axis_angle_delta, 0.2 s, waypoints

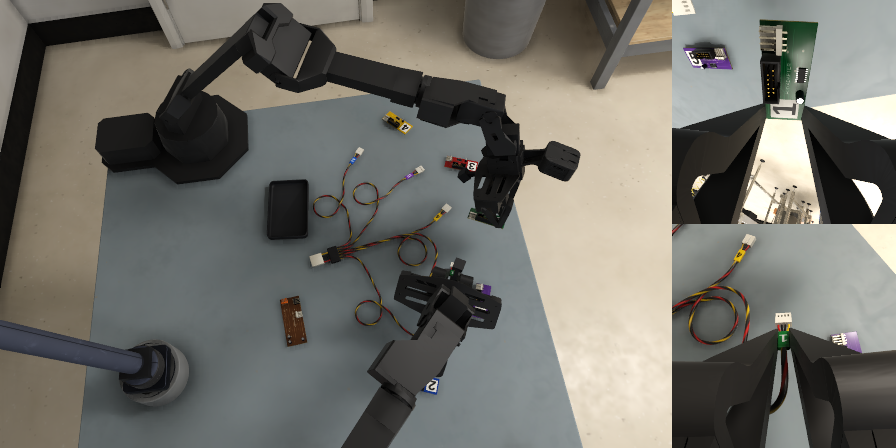R 500 91 907, 27 60 -75, 91 -42 -1, 7. L 595 172 933, 15 -40 -90, 48 83 -28, 24. Camera 352 -199 1740, -3 44 -90, 99 -10 -8

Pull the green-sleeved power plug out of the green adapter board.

right position: -0.2 -0.4 -3.2; rotation: -0.79 0.57 0.23 2.3; gripper: 0.0
left position: 0.0 0.0 0.0; rotation: -0.38 0.43 0.82 0.4; gripper: 1.4
